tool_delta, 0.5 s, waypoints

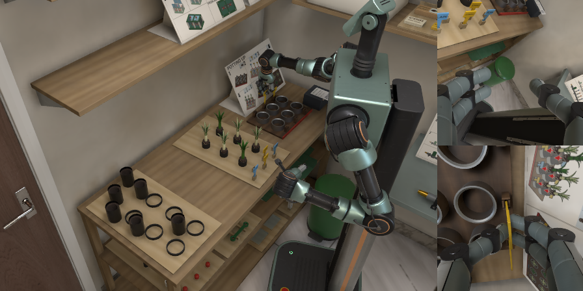R 259 1285 1868, 6 98 18, -78 -7 62, 0, tips 0 -8 144, 12 6 146, -12 6 146. L 296 1155 1132, 29 53 79, 79 -60 11, 44, tips 0 31 145, 12 -30 147, -12 -30 147. Base. Camera 1409, 0 67 74, 100 0 0

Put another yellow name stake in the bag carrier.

R502499513500500500500t500523486i500479489m500482490 L500500500500500500501t500500500i500499500m500499500 B500500500
